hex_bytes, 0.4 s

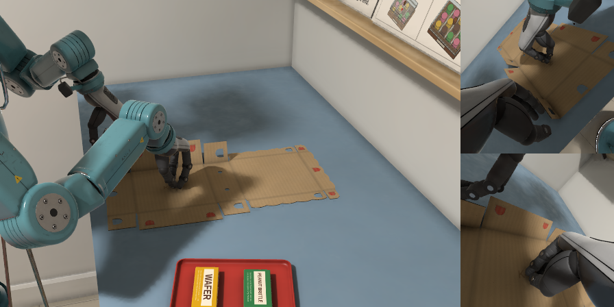R -122 660 1065, 0 100 0, 49 0 87, 0, tips 13 41 121, 23 46 124, 3 49 124. L -278 611 1134, -29 95 -5, -94 -30 -16, 21, tips 15 -29 124, 21 -66 126, 4 -64 125. Base. Camera 1475, 0 48 87, 100 0 0

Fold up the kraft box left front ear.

800800800800800800FFF8008008008008008008008008009617CD8BA800800800C5A8008008007FE8137FF800800800800800800
